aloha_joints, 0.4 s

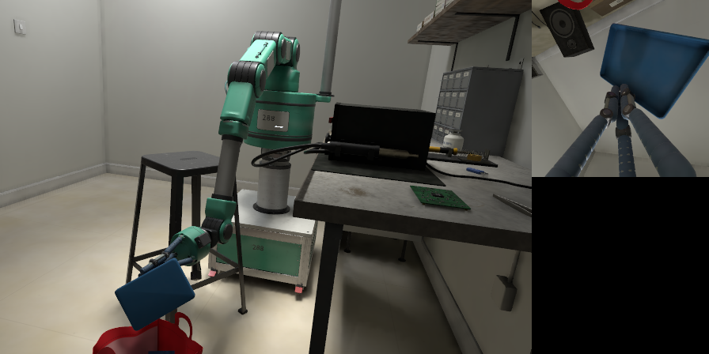R joints 3 93 16 52 14 -68 -29, 1044 -114 469, 96 -27 -7, 22 88 -42, 4. Torso joints 52. Camera 1762 312 938, -95 -19 -24, -22 97 8
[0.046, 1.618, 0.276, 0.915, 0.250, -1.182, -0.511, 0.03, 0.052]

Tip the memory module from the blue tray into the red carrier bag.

[-0.001, 1.691, 0.262, 0.841, 0.403, -1.267, -0.509, 0.00, 0.052]
